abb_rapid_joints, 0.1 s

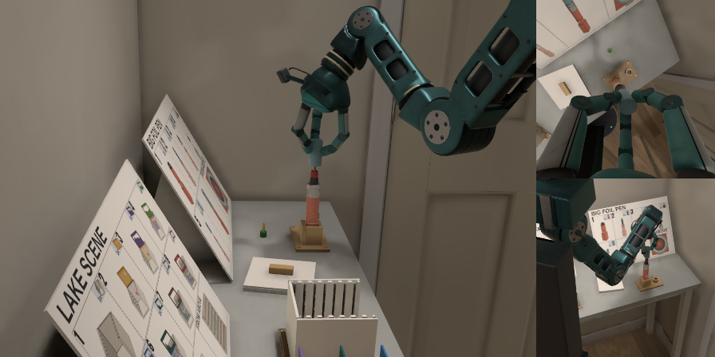R joints 23 27 100 39 -108 101, 543 -133 214, 23 -15 -96, -37 -93 6, 20, tips 0 -16 152, 17 10 151, -17 10 151. Torso joints 768. Base. Camera -49 835 511, 56 -77 -31, -80 -60 3
MoveAbsJ [23.0,26.7,99.8,39.1,-107.5,101.3], vmax, fine, tool0;
g_MoveTo 19.5;
Set_thumb [0.0,-15.6,152.0];
Set_index [16.5,9.5,151.4];
Set_middle [-16.9,9.7,151.5];
Set_torso [767.7];
Set_base [0.0,0.0,0.0];

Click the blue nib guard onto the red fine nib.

MoveAbsJ [23.0,26.2,99.2,38.9,-106.7,100.6], vmax, fine, tool0;
g_MoveTo 4.8;
Set_thumb [0.0,-3.7,146.0];
Set_index [2.5,2.5,144.4];
Set_middle [-1.9,-0.2,142.6];
Set_base [-0.1,0.0,0.0];
